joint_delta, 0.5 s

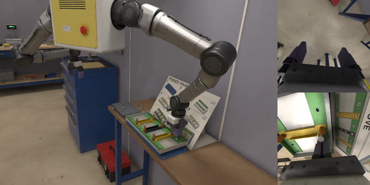R joints -6 73 -62 111 31 -44 -3, 163 -419 65, 0 0 -100, 87 -50 0, 3. L joints -27 45 7 126 43 -94 20, 265 411 210, 0 0 -100, 0 -100 0, 94. Torso joints 633. Base. Camera -724 -710 625, 81 48 -35, 52 -85 3

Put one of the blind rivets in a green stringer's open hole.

R500494499492499502498511 B500500500
